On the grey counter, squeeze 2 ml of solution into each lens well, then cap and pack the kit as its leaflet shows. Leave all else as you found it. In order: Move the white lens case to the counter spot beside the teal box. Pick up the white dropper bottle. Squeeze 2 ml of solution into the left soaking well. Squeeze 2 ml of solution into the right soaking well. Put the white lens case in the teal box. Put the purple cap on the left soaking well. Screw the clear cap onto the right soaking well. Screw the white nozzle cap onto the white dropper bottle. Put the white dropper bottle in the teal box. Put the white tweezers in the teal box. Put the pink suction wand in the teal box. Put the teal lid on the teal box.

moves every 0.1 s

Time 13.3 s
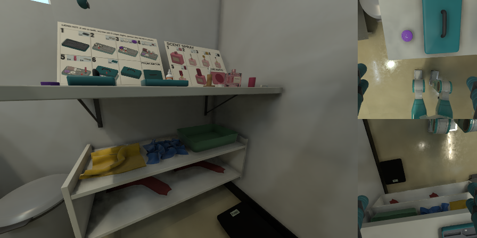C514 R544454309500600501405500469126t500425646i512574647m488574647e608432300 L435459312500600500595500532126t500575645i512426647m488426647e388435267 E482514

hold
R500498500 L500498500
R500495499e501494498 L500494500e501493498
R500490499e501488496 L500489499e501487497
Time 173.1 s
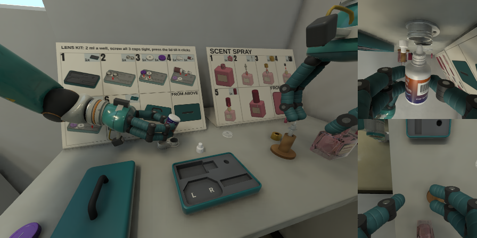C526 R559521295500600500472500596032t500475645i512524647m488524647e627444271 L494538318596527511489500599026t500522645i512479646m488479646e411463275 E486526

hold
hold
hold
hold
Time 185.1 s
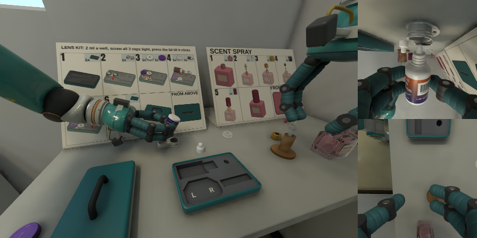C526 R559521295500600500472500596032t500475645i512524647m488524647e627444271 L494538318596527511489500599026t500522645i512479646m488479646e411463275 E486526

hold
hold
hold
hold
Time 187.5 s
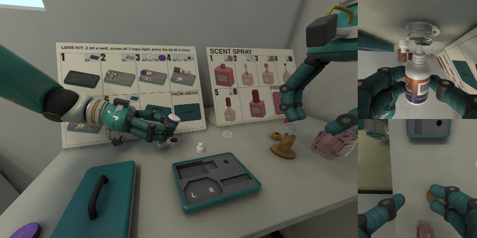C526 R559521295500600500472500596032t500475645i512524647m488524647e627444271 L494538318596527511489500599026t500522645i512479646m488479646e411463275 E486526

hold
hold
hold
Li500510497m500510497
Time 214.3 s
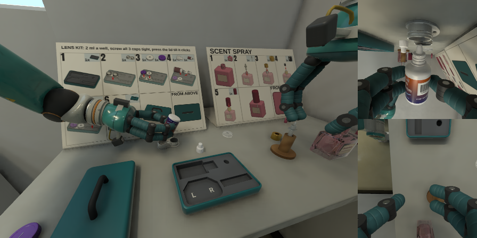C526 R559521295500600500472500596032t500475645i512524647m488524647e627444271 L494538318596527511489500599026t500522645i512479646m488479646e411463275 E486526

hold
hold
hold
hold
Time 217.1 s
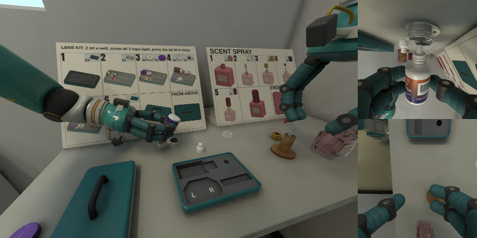C526 R559521295500600500472500596032t500475645i512524647m488524647e627444271 L494538318596527511489500599026t500522645i512479646m488479646e411463275 E486526

hold
hold
hold
hold
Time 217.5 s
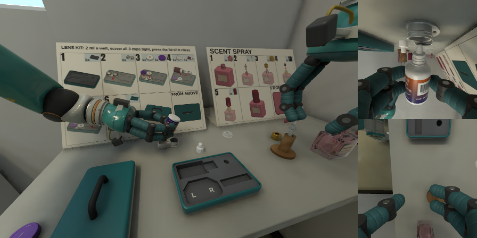C526 R559521295500600500472500596032t500475645i512524647m488524647e627444271 L494538318596527511489500599026t500522645i512479646m488479646e411463275 E486526

hold
hold
hold
hold
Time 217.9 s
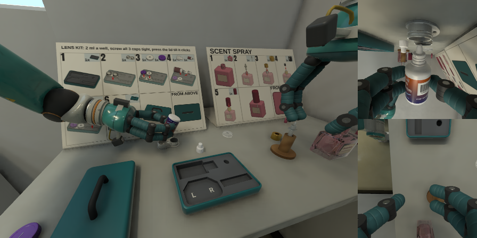C526 R559521295500600500472500596032t500475645i512524647m488524647e627444271 L494538318596527511489500599026t500522645i512479646m488479646e411463275 E486526

hold
hold
hold
hold
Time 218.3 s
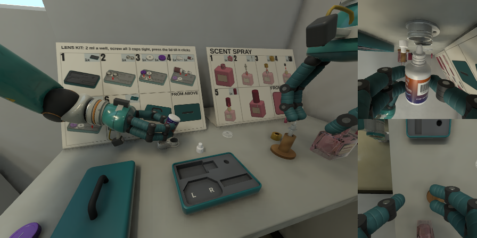C526 R559521295500600500472500596032t500475645i512524647m488524647e627444271 L494538318596527511489500599026t500522645i512479646m488479646e411463275 E486526

hold
hold
hold
hold
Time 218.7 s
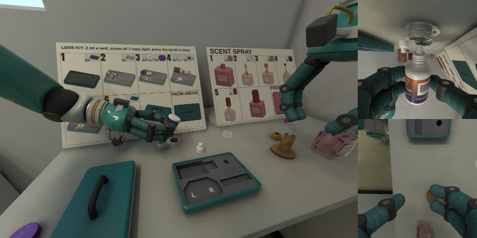C526 R559521295500600500472500596032t500475645i512524647m488524647e627444271 L494538318596527511489500599026t500522645i512479646m488479646e411463275 E486526

hold
hold
hold
hold
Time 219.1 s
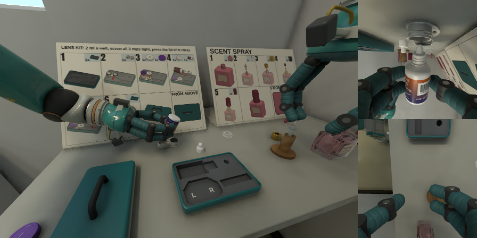C526 R559521295500600500472500596032t500475645i512524647m488524647e627444271 L494538318596527511489500599026t500522645i512479646m488479646e411463275 E486526

hold
hold
hold
hold
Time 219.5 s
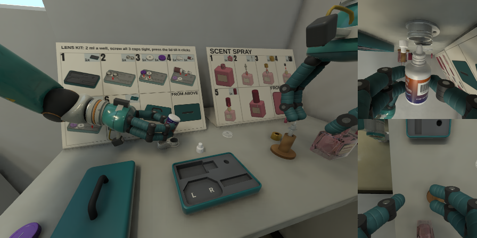C526 R559521295500600500472500596032t500475645i512524647m488524647e627444271 L494538318596527511489500599026t500522645i512479646m488479646e411463275 E486526

hold
hold
hold
hold
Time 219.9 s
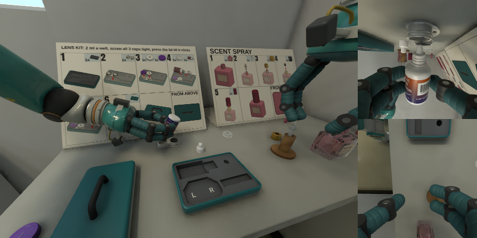C526 R559521295500600500472500596032t500475645i512524647m488524647e627444271 L494538318596527511489500599026t500522645i512479646m488479646e411463275 E486526

hold
hold
hold
hold
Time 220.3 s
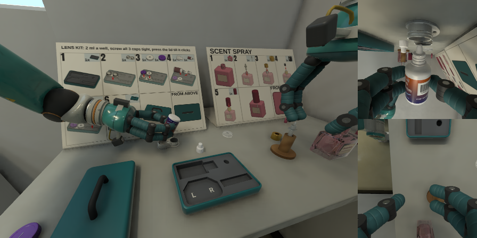C526 R559521295500600500472500596032t500475645i512524647m488524647e627444271 L494538318596527511489500599026t500522645i512479646m488479646e411463275 E486526

hold
hold
hold
hold
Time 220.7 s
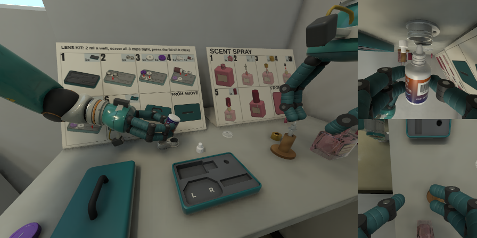C526 R559521295500600500472500596032t500475645i512524647m488524647e627444271 L494538318596527511489500599026t500522645i512479646m488479646e411463275 E486526

hold
hold
hold
hold
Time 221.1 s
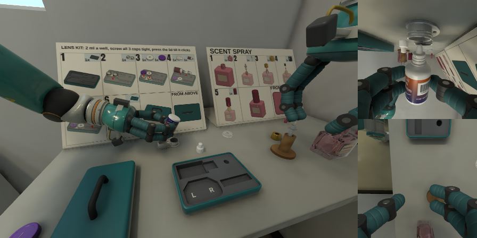C526 R559521295500600500472500596032t500475645i512524647m488524647e627444271 L494538318596527511489500599026t500522645i512479646m488479646e411463275 E486526

hold
hold
hold
hold
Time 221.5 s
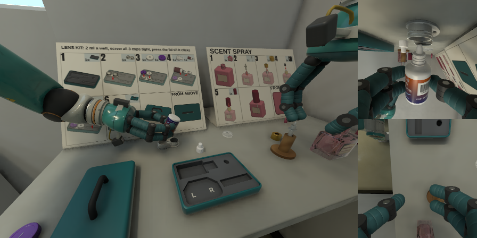C526 R559521295500600500472500596032t500475645i512524647m488524647e627444271 L494538318596527511489500599026t500522645i512479646m488479646e411463275 E486526

hold
hold
hold
hold
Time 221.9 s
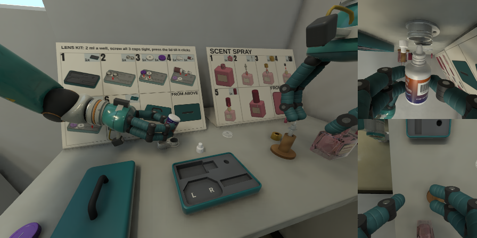C526 R559521295500600500472500596032t500475645i512524647m488524647e627444271 L494538318596527511489500599026t500522645i512479646m488479646e411463275 E486526

hold
hold
hold
hold
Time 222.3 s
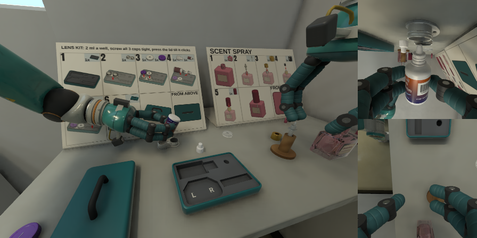C526 R559521295500600500472500596032t500475645i512524647m488524647e627444271 L494538318596527511489500599026t500522645i512479646m488479646e411463275 E486526

hold
hold
hold
hold
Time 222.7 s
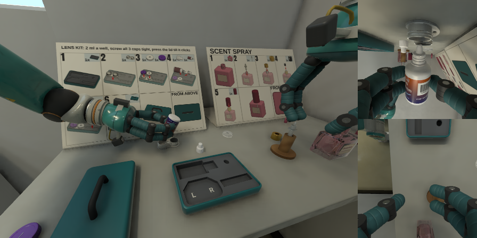C526 R559521295500600500472500596032t500475645i512524647m488524647e627444271 L494538318596527511489500599026t500522645i512479646m488479646e411463275 E486526

hold
hold
hold
hold
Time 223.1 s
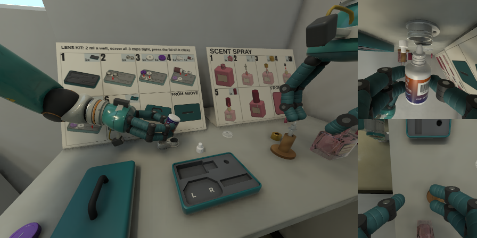C526 R559521295500600500472500596032t500475645i512524647m488524647e627444271 L494538318596527511489500599026t500522645i512479646m488479646e411463275 E486526

hold
hold
hold
hold
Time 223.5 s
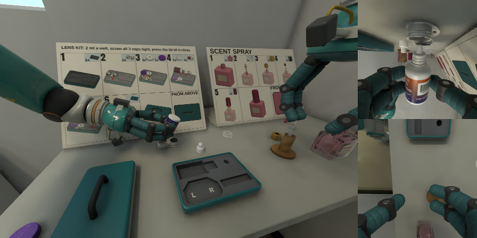C526 R559521295500600500472500596032t500475645i512524647m488524647e627444271 L494538318596527511489500599026t500522645i512479646m488479646e411463275 E486526

hold
hold
hold
hold
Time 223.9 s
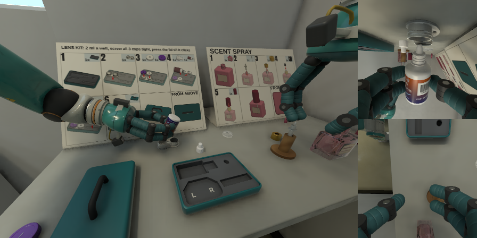C526 R559521295500600500472500596032t500475645i512524647m488524647e627444271 L494538318596527511489500599026t500522645i512479646m488479646e411463275 E486526

hold
hold
hold
hold
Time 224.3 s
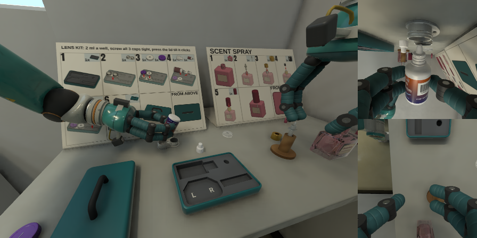C526 R559521295500600500472500596032t500475645i512524647m488524647e627444271 L494538318596527511489500599026t500522645i512479646m488479646e411463275 E486526

hold
hold
hold
hold
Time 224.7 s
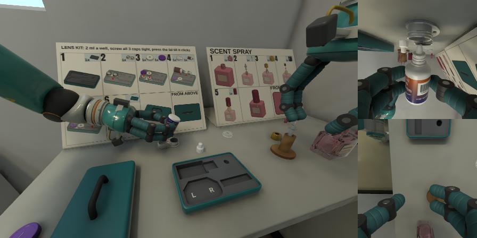C526 R559521295500600500472500596032t500475645i512524647m488524647e627444271 L494538318596527511489500599026t500522645i512479646m488479646e411463275 E486526

hold
hold
hold
hold
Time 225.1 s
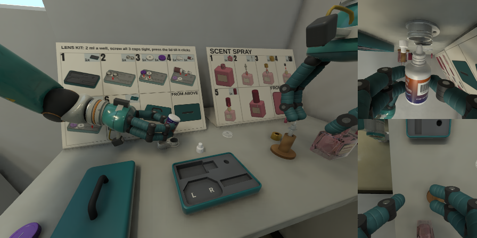C526 R559521295500600500472500596032t500475645i512524647m488524647e627444271 L494538318596527511489500599026t500522645i512479646m488479646e411463275 E486526

hold
Lm500510497
hold
hold
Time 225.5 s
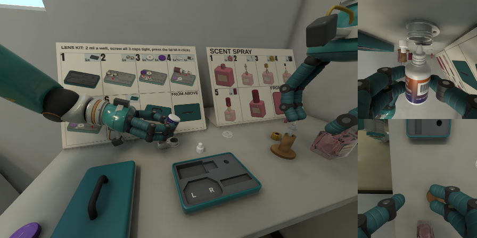C526 R559521295500600500472500596032t500475645i512524647m488524647e627444271 L494538318596527511489500599026t500522645i512479646m488479646e411463275 E486526

hold
hold
hold
hold
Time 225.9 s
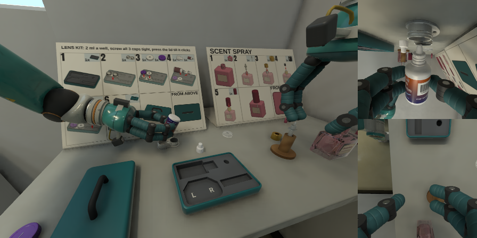C526 R559521295500600500472500596032t500475645i512524647m488524647e627444271 L494538318596527511489500599026t500522645i512479646m488479646e411463275 E486526

hold
hold
hold
hold
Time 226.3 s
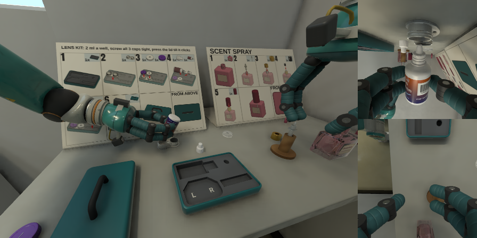C526 R559521295500600500472500596032t500475645i512524647m488524647e627444271 L494538318596527511489500599026t500522645i512479646m488479646e411463275 E486526

hold
hold
hold
hold
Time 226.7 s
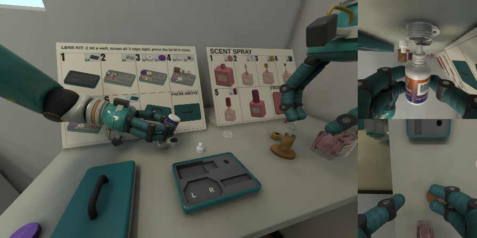C526 R559521295500600500472500596032t500475645i512524647m488524647e627444271 L494538318596527511489500599026t500522645i512479646m488479646e411463275 E486526

hold
hold
hold
hold
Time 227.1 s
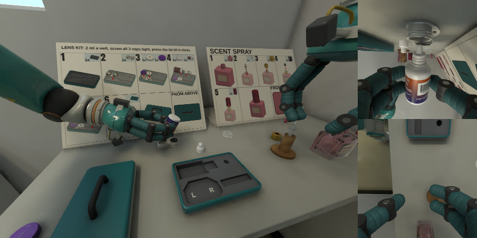C526 R559521295500600500472500596032t500475645i512524647m488524647e627444271 L494538318596527511489500599026t500522645i512479646m488479646e411463275 E486526

hold
hold
hold
hold
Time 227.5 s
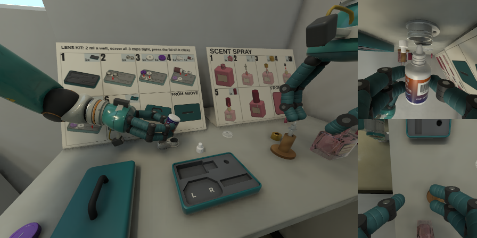C526 R559521295500600500472500596032t500475645i512524647m488524647e627444271 L494538318596527511489500599026t500522645i512479646m488479646e411463275 E486526

hold
hold
hold
hold
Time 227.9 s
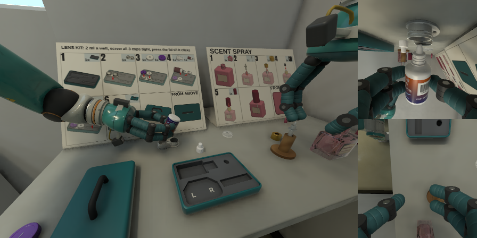C526 R559521295500600500472500596032t500475645i512524647m488524647e627444271 L494538318596527511489500599026t500522645i512479646m488479646e411463275 E486526

hold
hold
hold
hold
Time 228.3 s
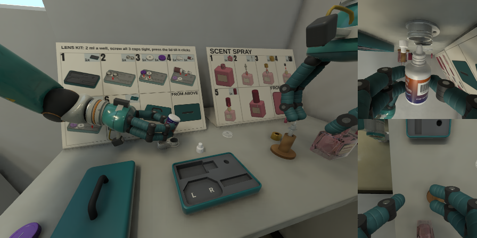C526 R559521295500600500472500596032t500475645i512524647m488524647e627444271 L494538318596527511489500599026t500522645i512479646m488479646e411463275 E486526

hold
hold
hold
hold
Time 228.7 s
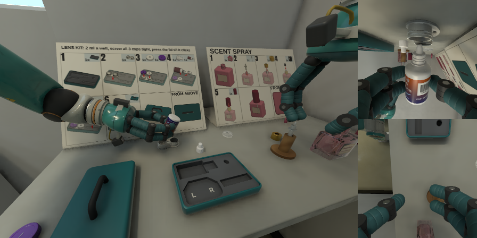C526 R559521295500600500472500596032t500475645i512524647m488524647e627444271 L494538318596527511489500599026t500522645i512479646m488479646e411463275 E486526

hold
hold
hold
hold
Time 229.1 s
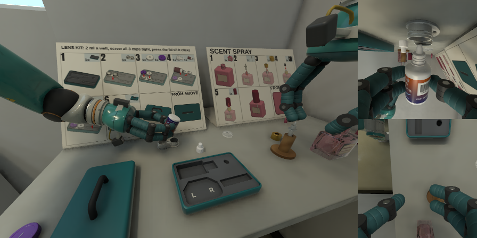C526 R559521295500600500472500596032t500475645i512524647m488524647e627444271 L494538318596527511489500599026t500522645i512479646m488479646e411463275 E486526

hold
hold
hold
hold
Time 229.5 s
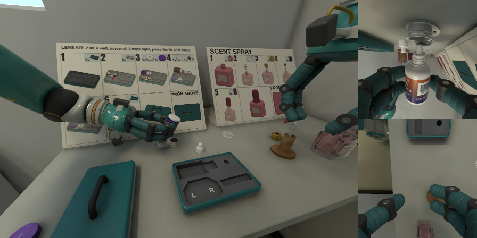C526 R559521295500600500472500596032t500475645i512524647m488524647e627444271 L494538318596527511489500599026t500522645i512479646m488479646e411463275 E486526

hold
hold
hold
hold
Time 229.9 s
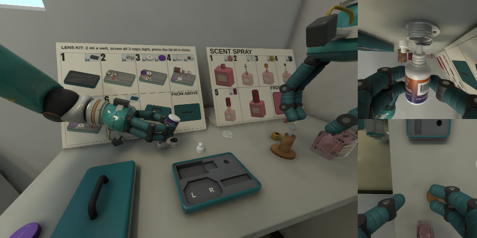C526 R559521295500600500472500596032t500475645i512524647m488524647e627444271 L494538318596527511489500599026t500522645i512479646m488479646e411463275 E486526

hold
hold
hold
hold
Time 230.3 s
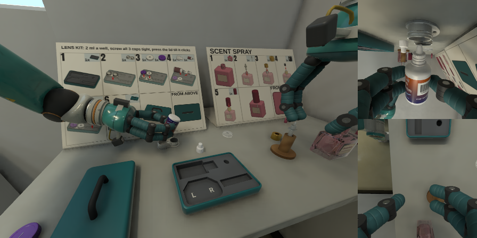C526 R559521295500600500472500596032t500475645i512524647m488524647e627444271 L494538318596527511489500599026t500522645i512479646m488479646e411463275 E486526

hold
hold
hold
hold
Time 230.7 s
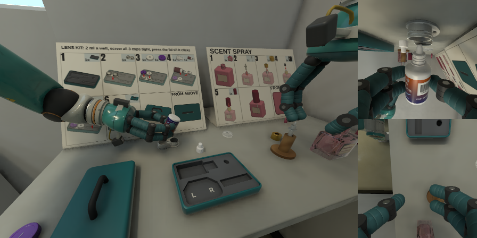C526 R559521295500600500472500596032t500475645i512524647m488524647e627444271 L494538318596527511489500599026t500522645i512479646m488479646e411463275 E486526

hold
hold
hold
hold
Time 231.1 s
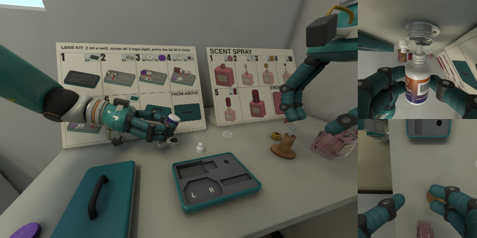C526 R559521295500600500472500596032t500475645i512524647m488524647e627444271 L494538318596527511489500599026t500522645i512479646m488479646e411463275 E486526

hold
hold
hold
hold
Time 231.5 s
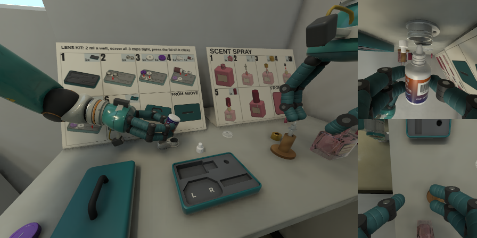C526 R559521295500600500472500596032t500475645i512524647m488524647e627444271 L494538318596527511489500599026t500522645i512479646m488479646e411463275 E486526

hold
hold
hold
hold
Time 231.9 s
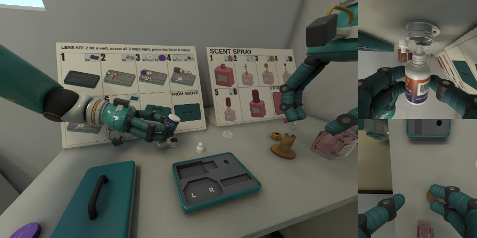C526 R559521295500600500472500596032t500475645i512524647m488524647e627444271 L494538318596527511489500599026t500522645i512479646m488479646e411463275 E486526

hold
hold
hold
hold
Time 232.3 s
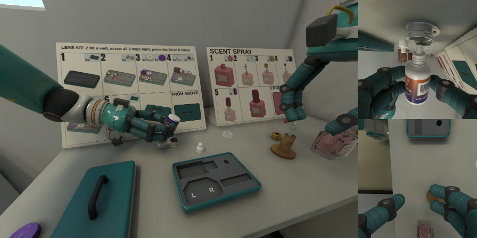C526 R559521295500600500472500596032t500475645i512524647m488524647e627444271 L494538318596527511489500599026t500522645i512479646m488479646e411463275 E486526

hold
hold
hold
hold
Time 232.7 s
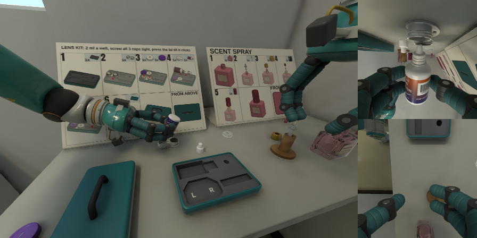C526 R559521295500600500472500596032t500475645i512524647m488524647e627444271 L494538318596527511489500599026t500522645i512479646m488479646e411463275 E486526

hold
hold
hold
hold
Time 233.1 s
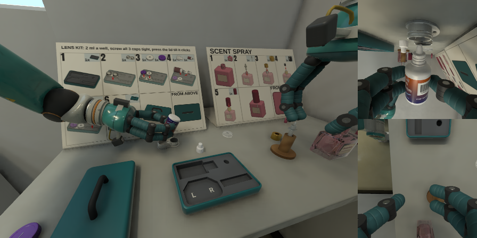C526 R559521295500600500472500596032t500475645i512524647m488524647e627444271 L494538318596527511489500599026t500522645i512479646m488479646e411463275 E486526

hold
hold
hold
hold
